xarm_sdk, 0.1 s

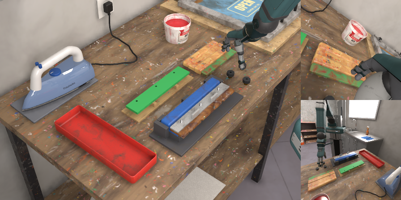R 646 128 91, 0 0 -100, 98 19 0, 96, tips 15 -12 123, 21 105 124, 4 101 126. Base. Camera -442 640 955, 72 -14 -67, -20 -98 -1
arm.set_servo_cartesian([646.4, 127.6, 90.6, -179.8, -0.1, 100.7])
arm.set_gripper_position(850)
arm.move_thumb(15.1, -12.4, 122.9)
arm.move_index(20.7, 105.0, 124.2)
arm.move_middle(4.2, 100.9, 125.7)
base.move(0.0, 0.0, 0.0)

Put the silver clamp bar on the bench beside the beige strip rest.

arm.set_servo_cartesian([645.1, 129.0, 92.0, -179.8, -0.1, 100.6])
arm.move_thumb(15.1, -6.5, 123.4)
arm.move_index(20.9, 97.8, 124.4)
arm.move_middle(4.2, 98.5, 125.2)
